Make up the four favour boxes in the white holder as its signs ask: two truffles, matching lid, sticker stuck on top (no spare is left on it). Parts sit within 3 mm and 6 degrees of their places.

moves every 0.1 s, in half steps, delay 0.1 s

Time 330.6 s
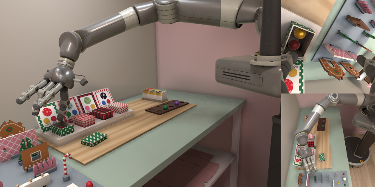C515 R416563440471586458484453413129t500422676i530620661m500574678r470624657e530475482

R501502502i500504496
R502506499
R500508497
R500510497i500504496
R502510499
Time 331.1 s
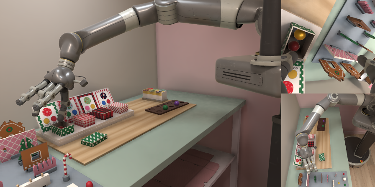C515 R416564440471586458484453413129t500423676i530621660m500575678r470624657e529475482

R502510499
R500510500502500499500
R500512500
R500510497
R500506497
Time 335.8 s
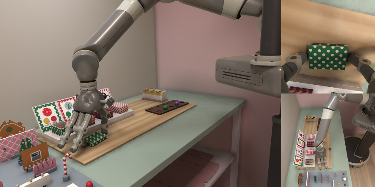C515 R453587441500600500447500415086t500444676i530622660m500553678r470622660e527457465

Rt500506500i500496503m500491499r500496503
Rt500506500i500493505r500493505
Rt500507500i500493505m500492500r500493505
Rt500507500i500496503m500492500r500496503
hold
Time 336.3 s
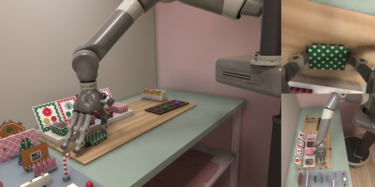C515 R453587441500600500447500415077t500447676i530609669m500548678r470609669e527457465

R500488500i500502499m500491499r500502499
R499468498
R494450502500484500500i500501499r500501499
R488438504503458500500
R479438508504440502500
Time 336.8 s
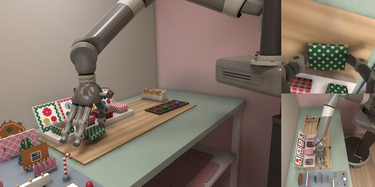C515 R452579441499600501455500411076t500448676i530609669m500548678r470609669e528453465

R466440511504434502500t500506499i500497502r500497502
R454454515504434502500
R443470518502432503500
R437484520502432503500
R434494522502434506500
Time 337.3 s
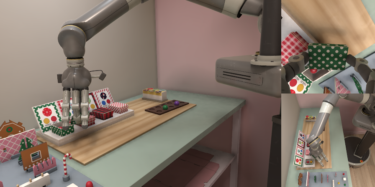C515 R440566445496600502518503402076t500448676i530606671m500548678r470606671e529453466

R434500522502434506500
R434504522502434506500
R443514518501440504500
R464528512501454504500
R483528508501472504500
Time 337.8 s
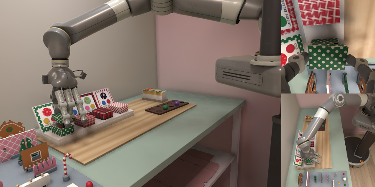C515 R423568450492600499570505429076t500448676i530606671m500548678r470606671e522467464

R494512502500488503500
hold
hold
hold
R503502500
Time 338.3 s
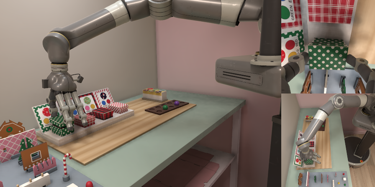C515 R421571450491600498576506435076t500448676i530606671m500548678r470606671e521471465

R503504500
R503504500502500499500
R503504500
R500504500
R496504501
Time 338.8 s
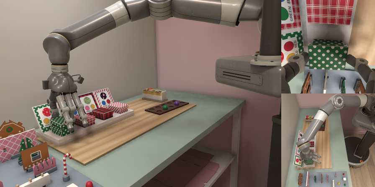C515 R422572450491600498576506435076t500448676i530606671m500548678r470606671e521472464

R494506499500500497500
R496508498501500492500
R497510500502500489500
R497512500503502490500
R499512498504502492500
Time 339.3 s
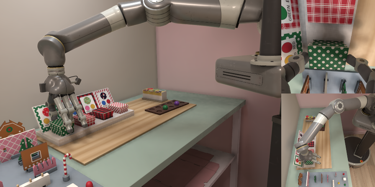C515 R421574450497600499576502435076t500448676i530606671m500548678r470606671e518477460

R500512500
R500512500500500497500
R502508499
R502506499
hold
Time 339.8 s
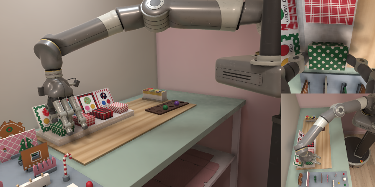C515 R421577450501600500576500435076t500448676i530606671m500547678r470606671e516482455

R501506502
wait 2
R500504500t500505500m500493500
R500500500t500502500m500497500
R500494500t500499500m500501500
R500484500t500498500m500502500
R501470502t500497500m500503500
R501460502t500496500m500504500
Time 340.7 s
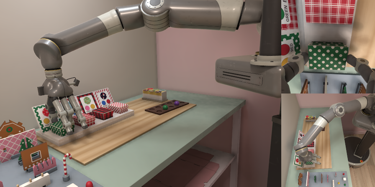C515 R421576450501600500576500435079t500447676i530606671m500549678r470606671e516481455

R502472499t500496500i500508495m500505500r500508495
Rt500498500i500511492r500511492
R500500500m500502500
Ri500509493r500509493
R502498503t500505500i500510492m500496500r500510492
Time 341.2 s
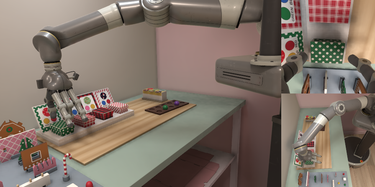C515 R421570450501600500576500435088t500443676i530615665m500554678r470615665e517478456

R512484513498504501500t500512500m500488500
R526470528497510502500t500512500m500488500e528454551
R548468554494518505500t500512500m500488500e550436583
R567476572490526507500t500512500m500488500e565428599
R574484582489530506500t500512500m500488500e576436598
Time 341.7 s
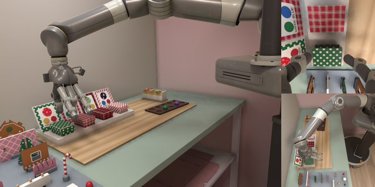C515 R427565457498600498570500429065t500454676i530623658m500543678r470623658e522469466

R576488581489530506500t500512500m500488500e577450589
R574494582488528504500t500508500m500494500e579460581
R574496582486528505500t500503499i500500499m500495499r500500499
R575496583485528504500t500503500i500502498m500497500r500501498
R575496583487528502500i500502498
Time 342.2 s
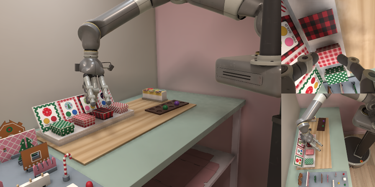C515 R447562479490599490548496412038t500468676i530623659m500529678r470623659e544454490

R574496582487530502500t500504499i500501499m500494498r500501499
R573496580487530502500t500500501i500503497m500499500r500505495
R575496583486528501500t500503499i500502498m500496499r500504496
R575498583486526501500t500502500i500504496m500501501r500506495
R574498582486528501500m500498500r500505495
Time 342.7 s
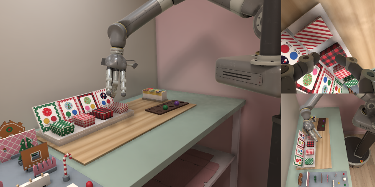C515 R467561502483597481522485404032t500470676i530620661m500525677r470619662e566449505

R574496582483528500500m500502501r500506495
R574496582483528500500t500501500i500504496m500497500r500503497
R574498582484528499500t500500501i500503497m500501501r500505496
R574498582484526499500e568520527
R574498582483526498500i500503497r500503497e564524525
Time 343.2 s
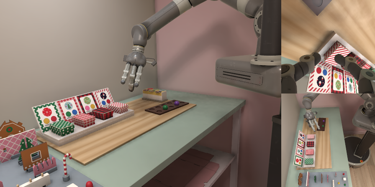C515 R488560524476593472496471405028t500472675i530619662m500523678r470622659e587451514

R574498582483526498500i500506494
R573498580483526498500m500501500
R574498582483526498500
R574498582482526496500
R574498582482526496500
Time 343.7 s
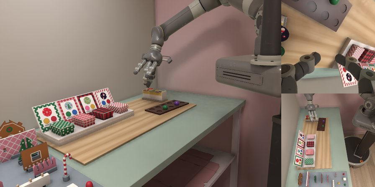C515 R508559547469588464472456415030t500472676i530619662m500525678r470625657e603457519

R573498580480526497500
R573506580481524494500
R565516574481522494500
R542534549486516495500
R520544523492510496500
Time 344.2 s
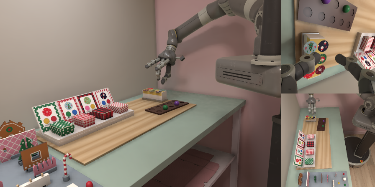C515 R528560569463582457452443434030t500472676i530619662m500525678r470625656e608469524

R505530506496506498500
R501510502
hold
hold
R499514498
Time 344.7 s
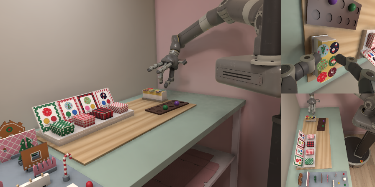C515 R531566572462581455447441439030t500472676i530619662m500525678r470625656e607475525

R500526500
R500528500
R499526498
R499520498503500500500
R499514498
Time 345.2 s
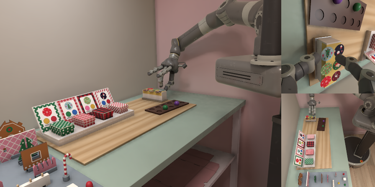C515 R531572572462581455448441439030t500472676i530619662m500525678r470625656e606479526

R499506498500500500500
hold
hold
hold
R499498498t500509500m500491500
R498500497t500502499m500497499r500499501
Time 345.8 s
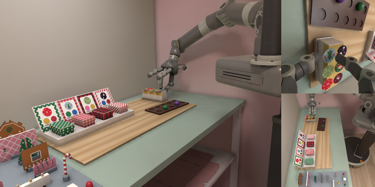C515 R531574572462581456448442438030t500472676i530619662m500525678r470625656e606479526

Rt500505499i500503497m500493498r500495505
Rt500506500i500506495m500495500r500500501
Rt500505500m500497501
Rt500499500m500497501r500502498
Rt500501500m500499500
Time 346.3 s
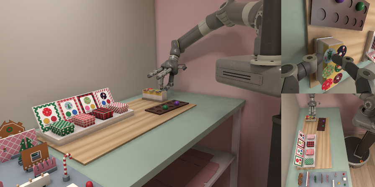C515 R531574571462581456448442438016t500479676i530622660m500517678r470624658e606479526

Rt500503499i500499501m500495498r500499500
Rt500505499i500494505m500495498r500496503
Rt500505499i500492507m500494498r500494505
Rt500504499i500492506r500496503
Rt500503499i500493505m500497499r500498501
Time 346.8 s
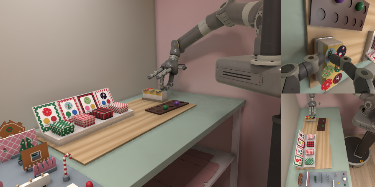C515 R530574571462581456448442438007t500481675i530620661m500512676r470615665e606479526

Rm500499500
Rt500502500i500494504m500499500
Ri500493504m500499500r500504497
Ri500493504m500498500
Rt500501500i500494503r500504497
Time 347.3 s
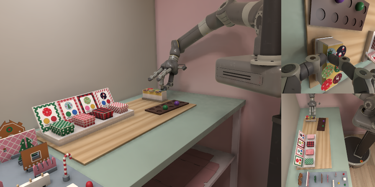C515 R530574571462581456448442438001t500485674i530610668m500510676r470608670e606479526

Rt500501500i500496502m500498500r500504497
Rt500502500i500497502
hold
R500498500m500498499
R498488497
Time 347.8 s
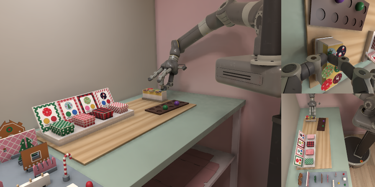C515 R530574571462581456448442438000t500486674i530603672m500508676r470608670e606479526

R495476494t500502500m500497499
R494472492
R495474494
R495472494
R491470492m500496499
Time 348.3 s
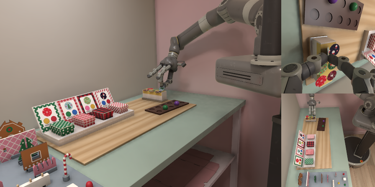C515 R529569570462581456447442438000t500487675i530603672m500508676r470608670e607475525

R482482479
R466494465t500502499
R449498446t500503499e499484496
R437500430
R433500425
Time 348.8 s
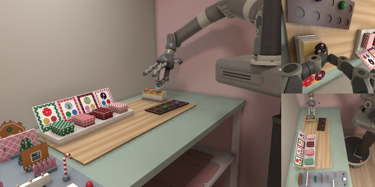C515 R522565562462581456448442438000t500487675i530603672m500508677r470608670e607469524

R431498424
R429500423
R429498423500500500500
R431498424
R431500424
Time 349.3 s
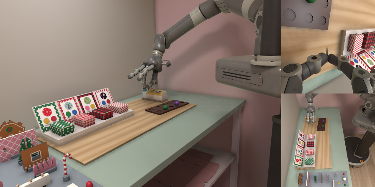C515 R502565541462581456447442438000t500487675i530603672m500508677r470608670e601463522

R431500424502500499500
R431498424
R429498423
R431500424
R432500423
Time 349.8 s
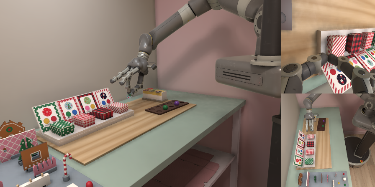C515 R485565522463582456447443438000t500487675i530603672m500508677r470608670e589460518

R429498423
R431498424
R431500424
R431500424503500500500
R431500424
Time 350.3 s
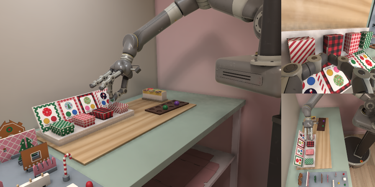C515 R463565498463582456447443438000t500487675i530603672m500508677r470608670e573459513

R431498424
R431498424
R432500423
R436500428
R452508446
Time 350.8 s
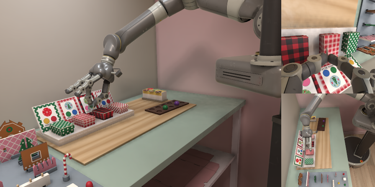C515 R444565477464583457446444437000t500487675i530603672m500508677r470608670e556460504

R469516466500500500500
R485512486
hold
R501498502
hold
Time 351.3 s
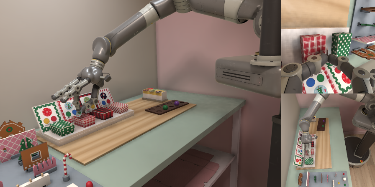C515 R436567468464583457446444437000t500487675i530603672m500508677r470608670e548463499

R501500502502500499500
R505506506508500494500
R509510508516500488500
R508512507522500483500
R505510506526500478500
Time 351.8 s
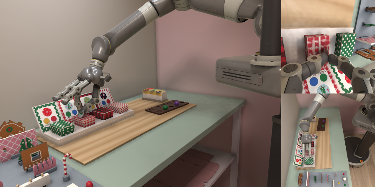C515 R437568470468587462444450434000t500487675i530603672m500508677r470608670e546460495

R502510503529500476500
R499508498529500476500
R499508496529500476500
R498508497529500476500
R496506495529500476500
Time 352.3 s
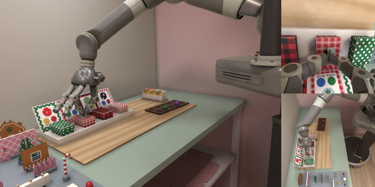C515 R438571471488598486437481425000t500487675i530603672m500508677r470608670e533456477

R495504494528500477500
R498504497519500486500
hold
hold
hold
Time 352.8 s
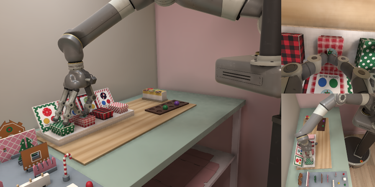C515 R437572471503600504436505424000t500487675i530603672m500508677r470608670e524460463

hold
hold
hold
hold
hold
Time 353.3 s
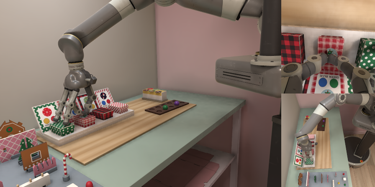C515 R438572471503600504436505424000t500487675i530603672m500508677r470608670e524460463

hold
hold
hold
hold
hold
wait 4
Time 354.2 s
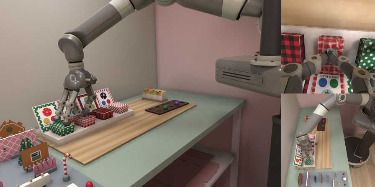C515 R438572471503600504436505424000t500487675i530603672m500508677r470608670e524460463

hold
hold
hold
hold
hold
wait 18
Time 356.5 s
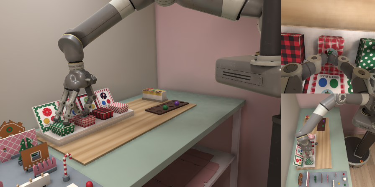C515 R438572471503600504436505424000t500487675i530603672m500508677r470608670e524460463

Rt500502499m500498499r500503498
Rt500501500m500499500r500501500
Rt500499500m500501500
R500502500t500498500m500502500
Rr500499501
Rr500497502
